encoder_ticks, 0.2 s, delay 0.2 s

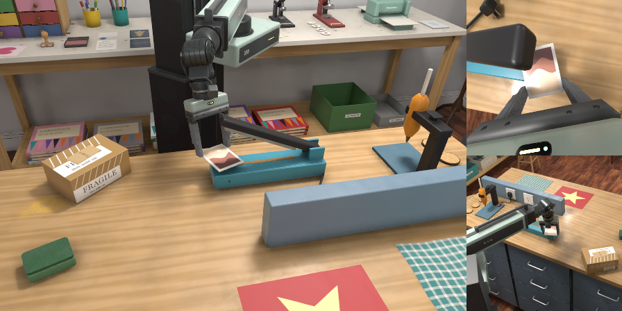R joints 67 36 10 -79 -45, 330 -538 964, 24 -11 -97, -39 -92 1, 79. Torso joints 711. Camera 836 -1251 1550, -43 70 -58, 84 54 2
2807,36,2165,1149,1538,79,711

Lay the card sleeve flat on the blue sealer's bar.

2690,6,2106,1169,1816,76,712
